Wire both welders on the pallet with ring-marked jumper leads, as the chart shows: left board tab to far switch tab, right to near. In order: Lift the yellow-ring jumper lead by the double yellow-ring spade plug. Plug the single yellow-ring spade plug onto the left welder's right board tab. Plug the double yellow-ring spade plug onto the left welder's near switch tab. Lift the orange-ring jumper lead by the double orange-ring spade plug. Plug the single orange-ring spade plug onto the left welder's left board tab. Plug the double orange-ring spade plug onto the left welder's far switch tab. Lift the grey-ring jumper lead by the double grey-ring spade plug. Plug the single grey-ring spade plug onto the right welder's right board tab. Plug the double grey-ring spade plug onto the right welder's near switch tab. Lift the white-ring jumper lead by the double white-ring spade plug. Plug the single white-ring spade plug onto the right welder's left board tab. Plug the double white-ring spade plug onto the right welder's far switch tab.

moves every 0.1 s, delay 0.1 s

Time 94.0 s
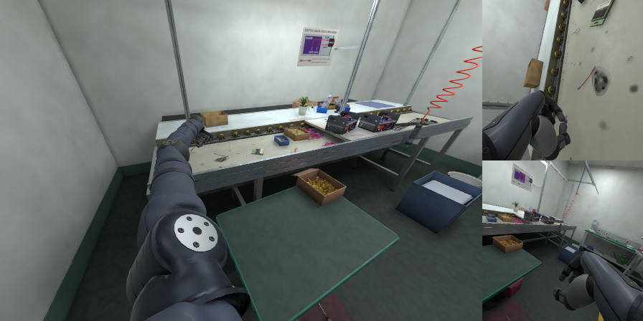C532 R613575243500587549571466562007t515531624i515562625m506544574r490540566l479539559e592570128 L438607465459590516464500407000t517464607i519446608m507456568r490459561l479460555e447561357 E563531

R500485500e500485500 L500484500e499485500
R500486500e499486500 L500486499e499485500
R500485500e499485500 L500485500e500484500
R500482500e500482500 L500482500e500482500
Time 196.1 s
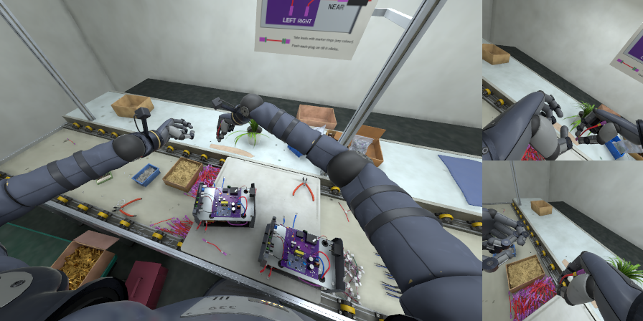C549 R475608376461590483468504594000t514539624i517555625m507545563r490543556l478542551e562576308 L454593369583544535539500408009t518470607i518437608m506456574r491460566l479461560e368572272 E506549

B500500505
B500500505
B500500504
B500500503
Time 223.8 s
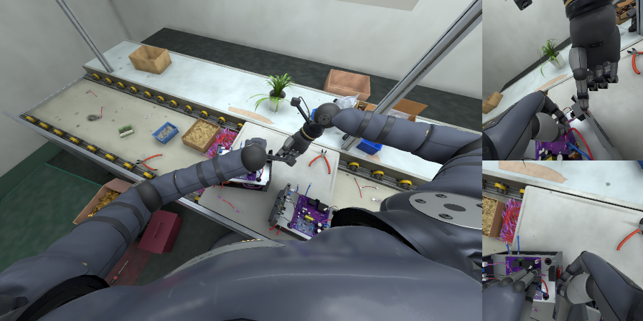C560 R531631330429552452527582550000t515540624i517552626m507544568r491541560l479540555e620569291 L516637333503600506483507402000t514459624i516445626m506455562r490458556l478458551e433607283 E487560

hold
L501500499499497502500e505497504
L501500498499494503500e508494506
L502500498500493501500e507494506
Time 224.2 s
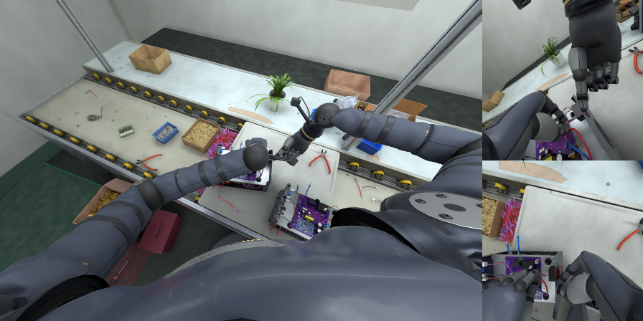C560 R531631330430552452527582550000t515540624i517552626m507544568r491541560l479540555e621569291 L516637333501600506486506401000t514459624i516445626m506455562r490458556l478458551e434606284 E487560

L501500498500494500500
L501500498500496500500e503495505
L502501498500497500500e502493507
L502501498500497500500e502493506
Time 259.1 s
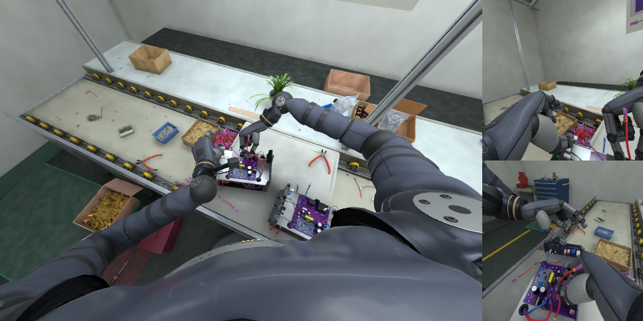C560 R504632334495581441402508519000t514539624i516555626m507545562r490542556l478542551e592588310 L476621338528572564551546427033t515480624i515408626m507456574r490459566l479461560e406618252 E487560

Li500504500
Lt500498500i500504500
Li500504500
Lt500498500i500504500
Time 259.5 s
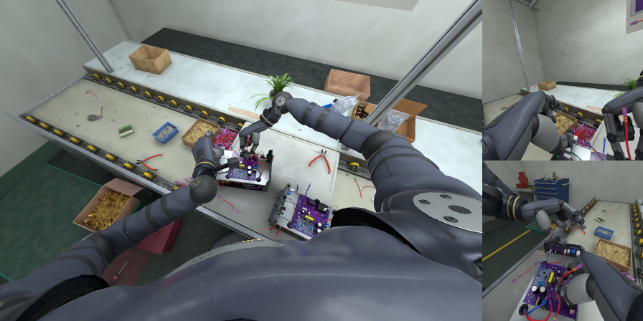C560 R504632334495581441402508519000t514539624i516555626m507545562r490542556l478542551e592588310 L476621338528572564551546427029t515478624i515413626m507456574r490459566l479461560e406618252 E487560

Lt500497500i500504500
Li500504500
Lt500497500i500504500
Lt500497500i500504500
Lt500497500i500505500
Lt500497500i500505500
Lt500496500i500505500
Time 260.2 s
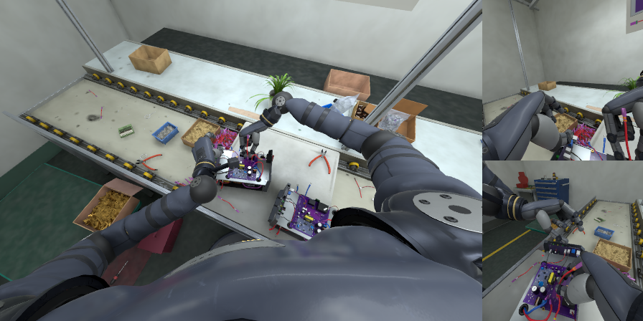C560 R504632334495581441402508519000t514539624i516555626m507545562r490542556l478542551e592588310 L476621338528572564551546427020t515473625i515421626m507456574r490459566l479461560e406618252 E487560

Lt500496500i500505500
Lt500496500i500506500
Lt500497500i500506500
Lt500496500i500506500
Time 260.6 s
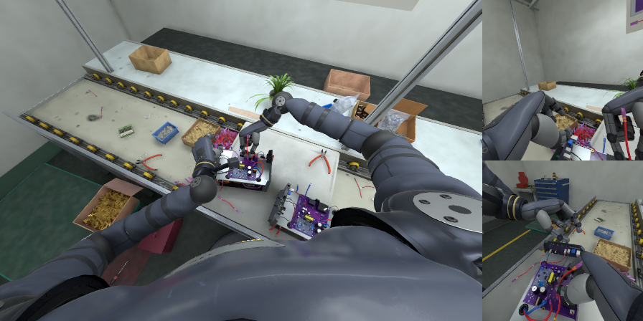C560 R504632334495581441402508519000t514539624i516555626m507545562r490542556l478542551e592588310 L476621338528572564551546427012t515469625i515428626m507456574r490459566l479461560e406618252 E487560

Lt500496500i500506500
Lt500496500i500506500
Lt500496500i500506500
Lt499496500i500506500
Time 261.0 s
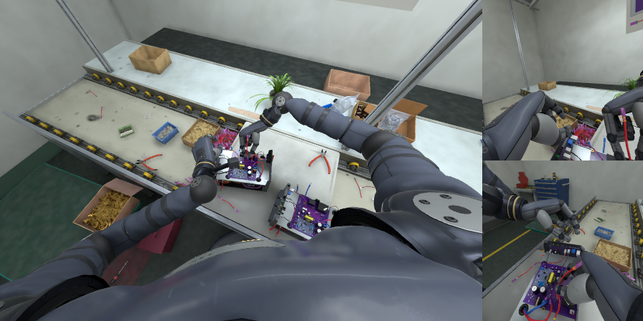C560 R504632334495581441402508519000t514539624i516555626m507545562r490542556l478542551e592588310 L476621338528572564551546427004t516464625i516435626m507456574r490459566l479461560e406618252 E487560

Lt499495500i500507500
Lt500495500i501507500
L500503500i501507500
L498511501t500497499
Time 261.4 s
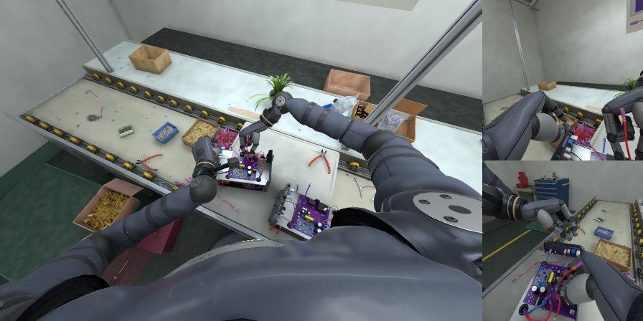C560 R504632334495581441402508519000t514539624i516555626m507545562r490542556l478542551e592588310 L476621338528572564551546427000t515459625i516443626m507456574r490459566l479461560e406618252 E487560

L497519502500499500500t500493497i501508497m500500498r500500498l500500498
R499502502499499499500 L497519502m500500497r500500497l500500497
R499504503 L497515501t501494498i501505498m500500497r500500497
R499506502500499499500 L496510501t501495499m500500497r500500497l501500497e495498498
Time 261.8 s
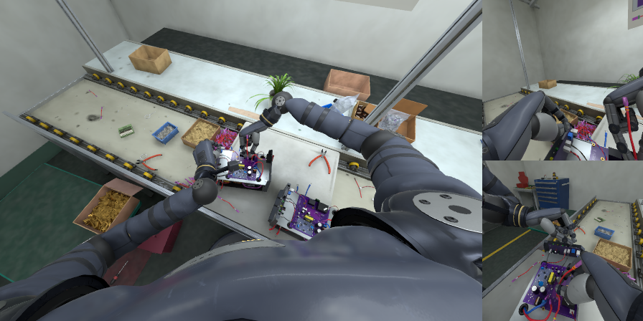C560 R504633334496580440402509519000t514539624i516555626m507545562r490542556l478542551e591588311 L475627338527572564552546427000t515457624i516447626m507456573r490459565l479461558e406619250 E487560

R500507500502500499500 L495506501m500500497r500500497
R500506499503501499500 L497502500i501505499r500499498l500499498
R501504499 Lt500496498
R500503500501500500500 L500501500i501505498m500500499
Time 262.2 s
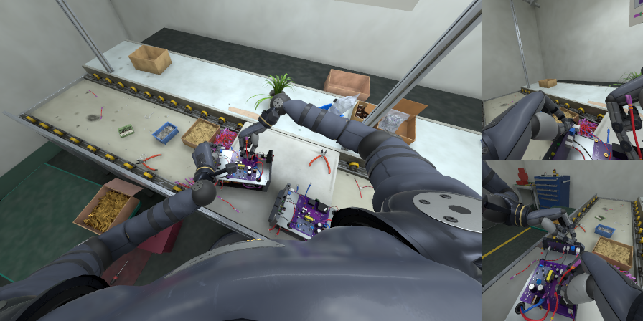C560 R504635335497581442402510519000t514539624i516555626m507545562r490542556l478542551e591589311 L474630339527571564552546428000t516457624i516446626m507456569r490459561l479460555e404618249 E487560

R500503500
hold
R500500500 Li500504499
Lt499497499
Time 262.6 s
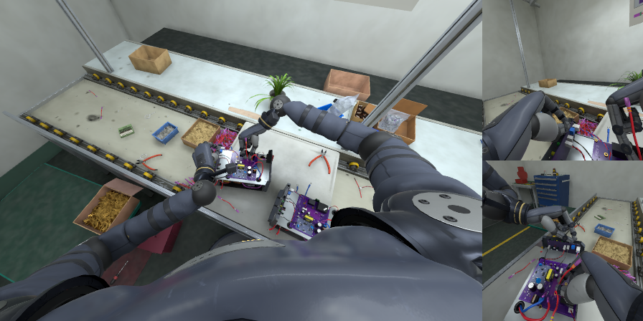C560 R504636335497582443402510519000t514539624i516555626m507545562r490542556l478542551e591589311 L474630339527572564552546427000t516457624i517446626m507456568r490459561l478460555e404618249 E487560

hold
hold
R500500500501501500500
R500501499502502501500
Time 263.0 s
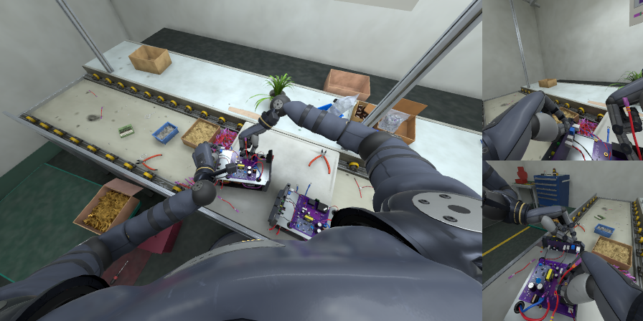C560 R504636335497582443402510519000t514539624i516555626m507545562r490542556l478542551e591589311 L474630339527572564552546427000t516457624i516446626m507456568r490459561l478460555e404618249 E487560

R500501499503502501500 Li501504499
R500501498504501500500
R500501498504500500500
R500501498504500501500
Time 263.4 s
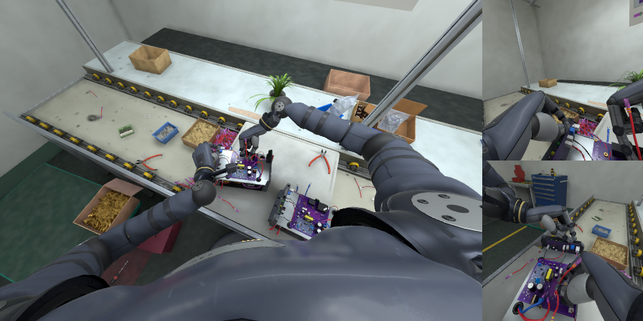C560 R504637334495584447403508522000t514539624i516555626m507545562r490542556l478542551e593589309 L474630339527572564552546427000t516457624i517446626m507456568r490459561l478460555e404618249 E487560

R500501498505499501500
R500502499505498500500 Lt499498499i501503499
R500502499
hold
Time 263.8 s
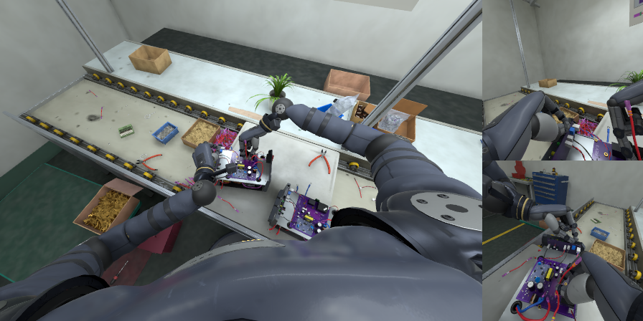C560 R504637334495588453402506521000t515540624i516555626m507545562r490542556l478542551e594589308 L474630339527572564552546427000t516457624i517446626m507456568r490459561l478460555e404618249 E487560

hold
hold
Lt499498499
hold
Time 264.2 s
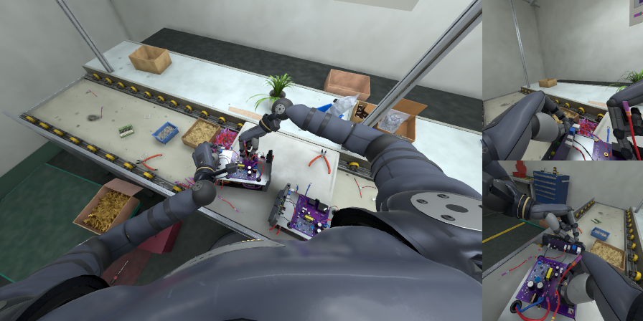C560 R504637334496588453402506520000t515540624i516555626m507545562r490542556l478542551e594589308 L474630339527572564552546427000t516457624i517446626m507456568r490459561l478460555e404618249 E487560

hold
hold
R501501499501500502500
R502502498502500503500
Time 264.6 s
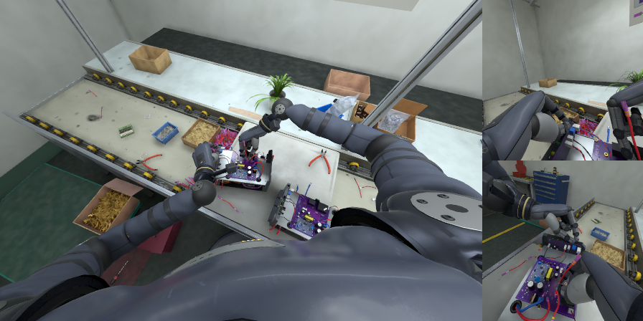C560 R504637334496588453402506520000t515540624i516555626m507545562r490542556l478542551e594589308 L474630339527572564552546427000t516457623i517446626m507456568r490459561l478460555e404618249 E487560

R502503498503500503500
R502503498502500502500
R501503499501500501500
hold
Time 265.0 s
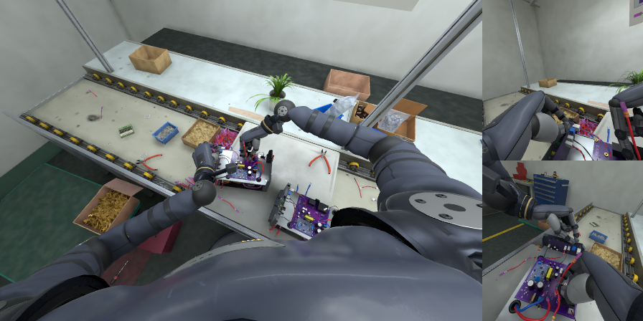C560 R504637334492590456402502520000t515541624i516556626m507545562r490542556l478542551e596589307 L474630339527572564552546427000t516458623i517446626m507456568r490459561l478460555e404618249 E487560

hold
hold
L499501500
R501502499 L499502500
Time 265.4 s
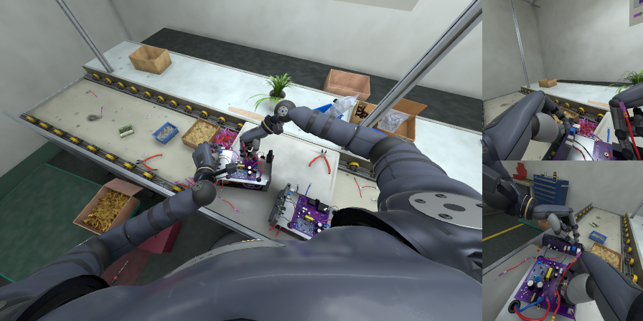C560 R504638334492590457402501520000t515541624i516556626m507545562r490542556l478542551e596589307 L474630339527572564552546427000t516458623i517446626m507456568r490459561l478460555e404618249 E487560

R501502498501501501500
R502502498501503502500 L499502501t498496498i500505498
R502502498501503502500 L499502501t498495498m500500499r500500498l500500499
R502502499501502502500 Lm500500498r500499498
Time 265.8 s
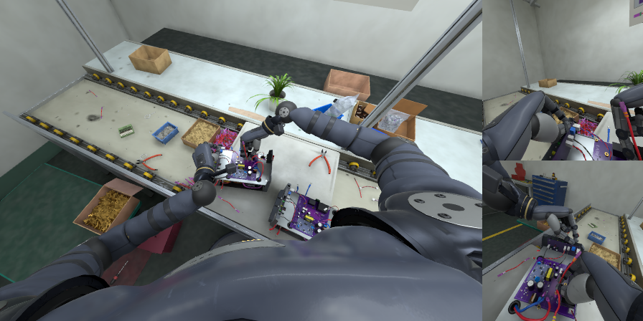C560 R505637334490590458403499522000t514541624i516556626m507545562r490542556l478542551e598589306 L474631339527571564552546427000t517457623i517446626m507456568r490459561l478460555e404618249 E487560

Li501505498r500499498
R501503499500501501500 Li501506498l501499499
Re503497499 Lt499494499
Lm500499499
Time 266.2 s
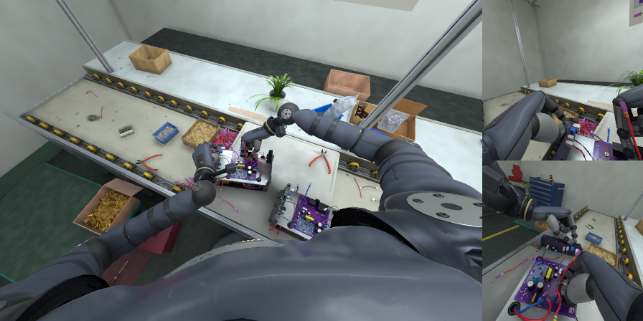C560 R505637334487590459403497525000t514542624i516557626m507545562r490542556l478542551e599589304 L474631339527571564551546427000t517457623i517446626m507456566r490458559l478459554e404618249 E487560

hold
Li501507498r500500499
R500503499499499496500t502508497i502487495r500501500 L499502501
R500503499498498493500i502488496 Lt498494498i500508497
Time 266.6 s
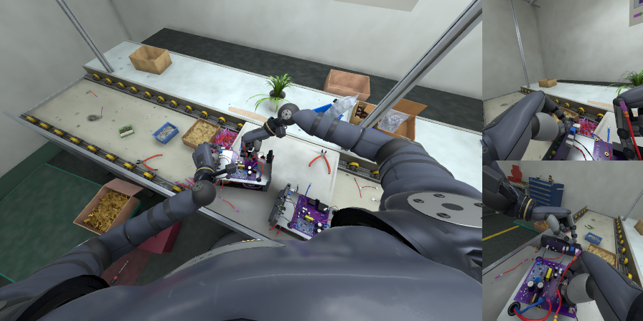C560 R505638334486590459403497525000t514542624i516557626m507545562r490542556l478542551e600588305 L474631339527571564551546427000t517456624i517446626m507455565r490458559l479459553e404618249 E487560

R499503499498498492500t502507498 Li500508497
R499503500498499492500t502506498
R499503500498499491500i501488496
R499503499498499491500
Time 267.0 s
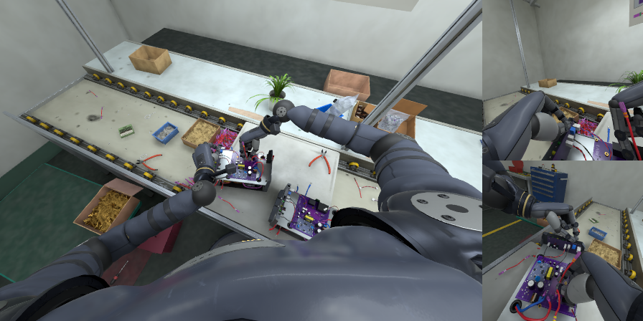C560 R505638334497590457403507522000t514542624i517557626m507545562r490543556l478542551e596587308 L474631339527571564551546427000t517456624i516446626m507455565r490458558l479459553e404618249 E487560

R500503499
R501502499499499498500m500500501l500500501
hold
Ri502489497
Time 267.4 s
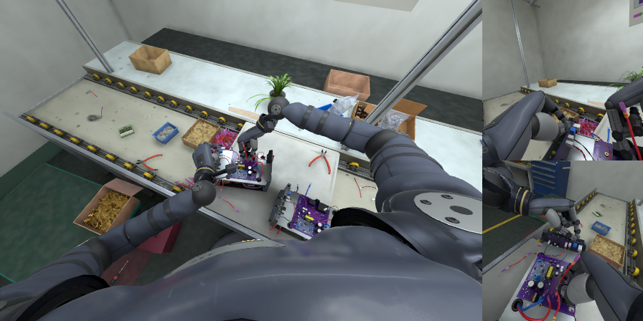C560 R504638334504589455403515521000t514541624i516557626m507545562r490543556l478542551e593586311 L474631339528571564551546427000t517456624i516446626m507455565r490458558l479459553e404618249 E487560

hold
hold
hold
hold
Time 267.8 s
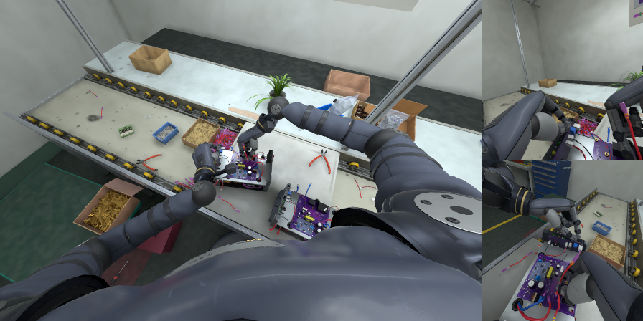C560 R504638334505589455403515521000t514541624i516556626m507545563r490543556l478542551e593586311 L474631339528571564551546427000t517456624i516446626m507455565r490458558l479459553e404618249 E487560

hold
hold
hold
hold
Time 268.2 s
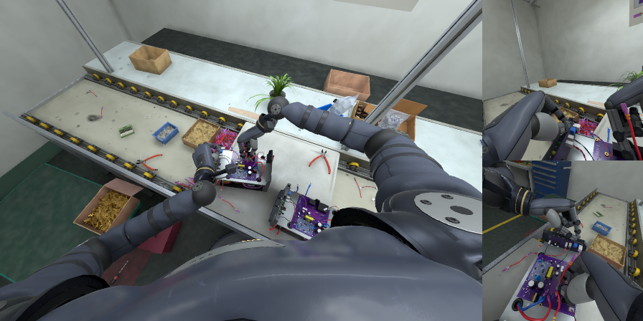C560 R504638334505589455403515521000t514541624i516556626m507545563r490543556l478542551e593587311 L474631339528571564551546427000t517456624i516446626m507455565r490458558l479459553e404618249 E487560

hold
hold
R501503500499500495500
R500502500498500491500
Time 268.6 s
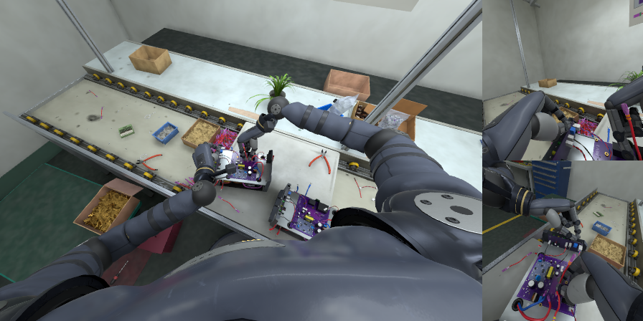C560 R504638334505589455403515521000t514541624i516556626m507545563r490543556l478542551e593587311 L474631339528571564551546427000t517456624i516446626m507455565r490458558l479459553e404618249 E487560

R499502500498500489500
R499502500499500489500
hold
R501503500
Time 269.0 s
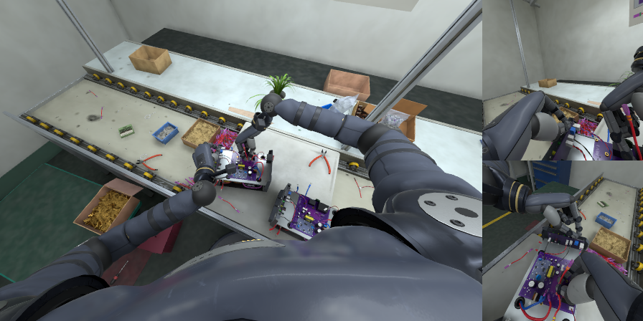C560 R504638334517587454406529520000t514540624i517556626m507545563r490543556l478542551e588585315 L474631339528571564551546427000t517456624i516446626m507455565r490458558l479459553e404618249 E487560

R502503500499500499500
hold
hold
hold
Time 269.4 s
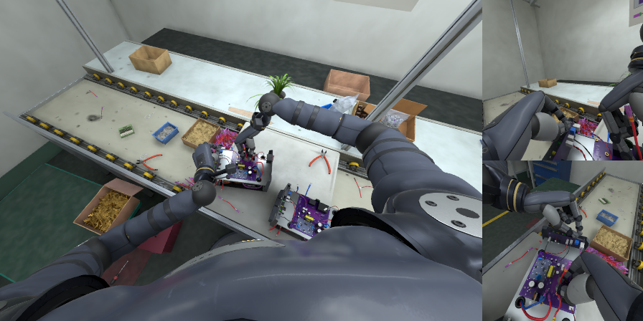C560 R504638334518586453407531520000t514540624i517556626m507545563r490543556l478542551e588585315 L474631339528571564551546427000t517456624i516446626m507455565r490458558l479459553e404618249 E487560

hold
hold
hold
hold
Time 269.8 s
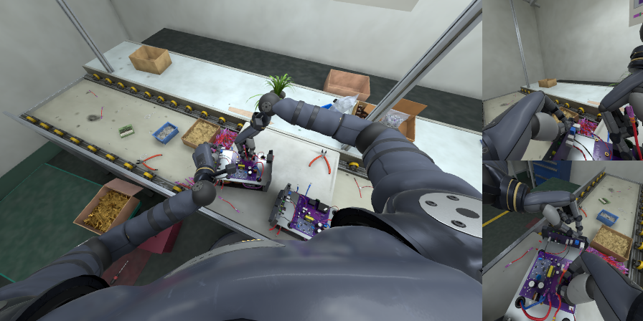C560 R504638334518586453407531520000t514540624i517556626m507545563r490543556l478542551e588585315 L474631339528571564551546427000t517456624i516446626m507455565r490458558l479459553e404618249 E487560

R502504500
hold
R502505501
hold
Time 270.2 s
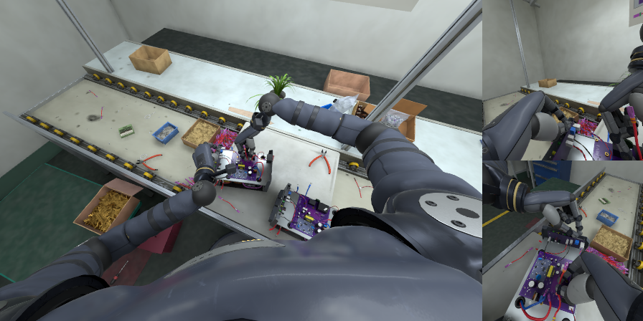C560 R504638334518586453407531520000t514540624i517556626m507545563r490543556l478542551e588585315 L474631339528571564551546427000t517456624i516446626m507455565r490458558l479459553e404618249 E487560

hold
hold
hold
hold
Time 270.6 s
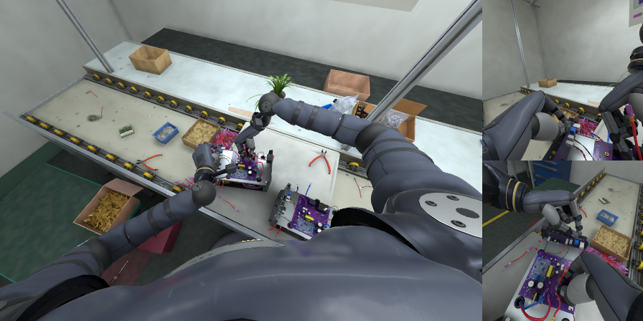C560 R504638334518586453407531520000t515540624i517556626m507545563r490543556l478542551e587585315 L474631339528571564551546427000t517456624i516446626m507455565r490458558l479459553e404618249 E487560

hold
hold
hold
hold
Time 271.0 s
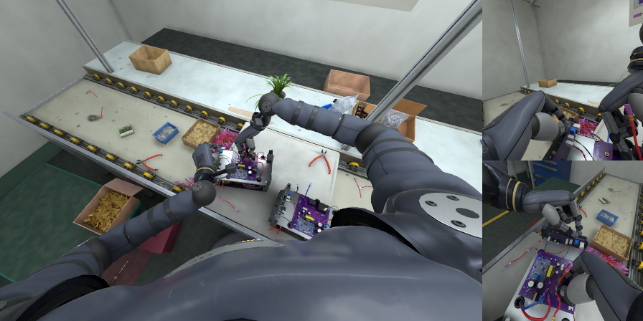C560 R504638334518586453407531520000t515540624i517556626m507545563r490543556l478542551e587585315 L474631339528571564551546427000t517456624i516446626m507455565r490458558l479459553e404618249 E487560

R501503500i501490496
R501502500t501505498i501493497m500499502r500499502l501500501
R500501500t501500500i500498499m500500505r500499504l501499503
R500500500501500500500t500497500i499502499m500499506r500499505l501498507
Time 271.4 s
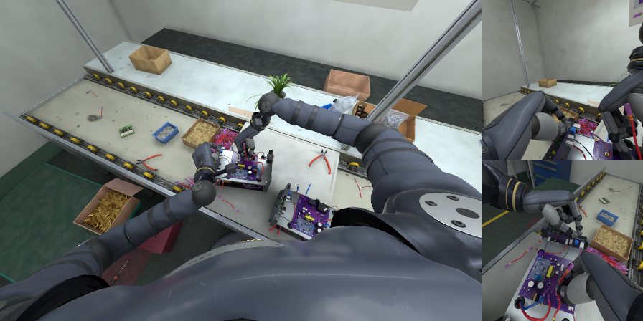C560 R504638334518586453407531520000t515539624i516555626m507545564r490543557l478542552e587585315 L474631339528571564551546427000t517456624i516446626m507455565r490458558l479459553e404618249 E487560

R500498500502498504500i499502500r500499504
R500495500504496507500t501497501
R500493499505495509500t501497501m499500502r500500502l500500502
R499493499505495509500t501497501r500500502
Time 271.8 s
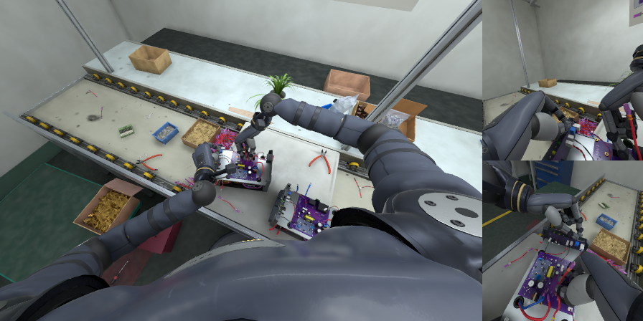C560 R504637334515589457405525518000t515538624i516558626m507544570r490541562l479540558e589585314 L474631339527571564552546427000t517456624i516446626m507455565r490458558l479459553e404618249 E487560

R500496500503497505500m500500502r500500502
Rm500500502r500500502l501499501
Rt500498500m500500502
Rm500500502r500499501
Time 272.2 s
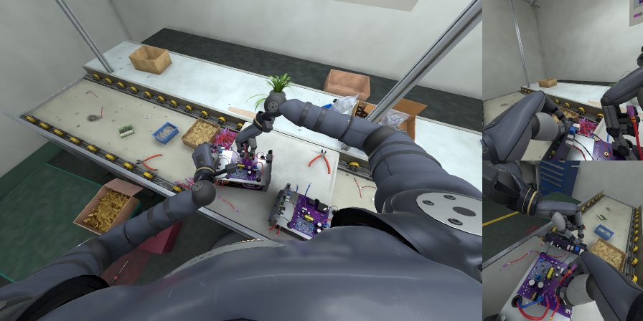C560 R504635334510592462402516515000t515536625i516558626m506544572r490541565l478539560e592585312 L474631339527571564551546427000t517456624i516446626m507455565r490458558l479459553e404618249 E487560

Rr500499501
hold
hold
hold
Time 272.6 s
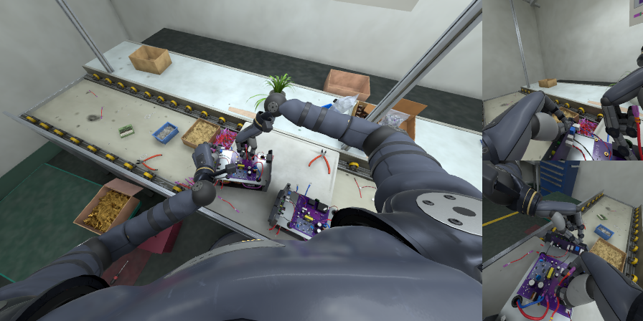C560 R504635334510592461402516515000t515536624i516558626m506544574r490540566l479539560e592585312 L474631339527571564552546427000t517456624i516446626m507455565r490458558l479459553e404618249 E487560

hold
hold
hold
Rt500499501i500497500
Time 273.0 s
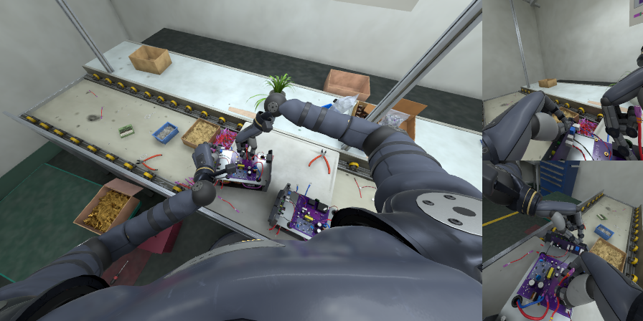C560 R504635334510592461402516515000t515536624i516558626m506544574r490540566l479539560e592585312 L474631339527571564552546427000t517456624i516446626m507455565r490458558l479459553e404618249 E487560

Rt500504500i501494500
Rt500505500i501494500
Rt500505500i501493499
Rt500505500i501493498
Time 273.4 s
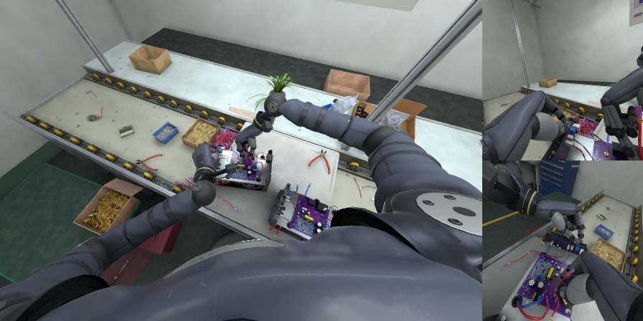C560 R504635334510592461402516515000t515538625i516555626m506544574r490540566l479539560e592585312 L474631339527571564552546428000t517456624i516446626m507455565r490458558l479459553e404618249 E487560

Rt500507499
R500501500t500505499i501496499
Rt500507497i501491497m500500499r500500499l500501499
Rt500512495i502486495m500500497r500500497l500500497
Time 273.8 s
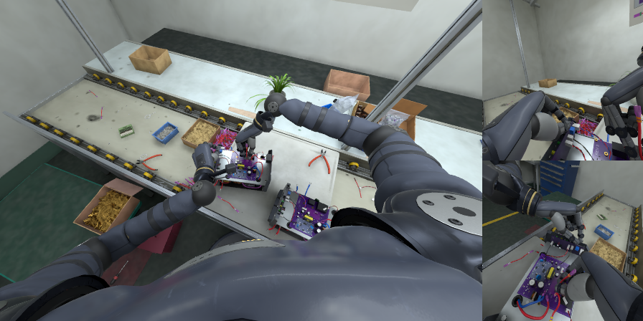C560 R504635334510592461402516515000t515540625i516554626m506544574r490540566l479539560e592585312 L474631339527571564552546428000t517456624i516446626m507455565r490458558l479459553e404618249 E487560

Rt501514495i503484494l501500497
Rm500500497r500500497l501500497
Rt500511497i502488496m500500497r500500497l501501497
Rt499507498i500492497m500500497r500500497
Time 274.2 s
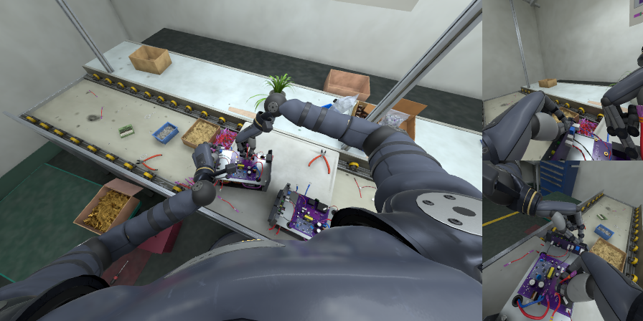C560 R504635334510592461402516515000t517541625i518552626m506544571r490540563l479539557e592585312 L474631339527571564552546428000t517456624i516446626m507455565r490458558l479459553e404618249 E487560

Rm500500497r500500497l500500498
Ri501491497m500500497r500501498l500501498
Rt500511497i501490497
Rr500501499l500501499
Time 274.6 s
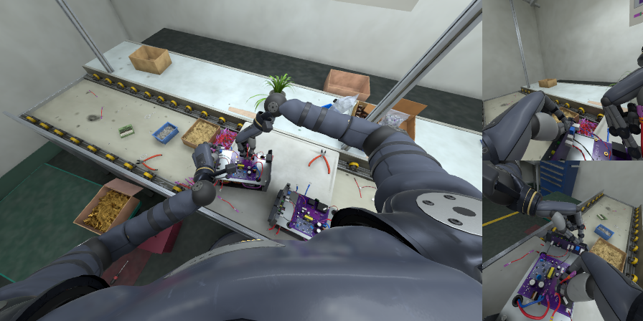C560 R504635334510592461402517515000t516540625i517552626m506544567r490540559l479540554e592585312 L474631339527571565552546428000t517456624i516446626m507455565r490458558l479459553e404618249 E487560

Ri501489496m500501499r500501499l500501499
Rt500512496i502487495m500501498r500501498
Rt501513496i503485495l500501498
Rt501514495i503484494m500500498r499501498
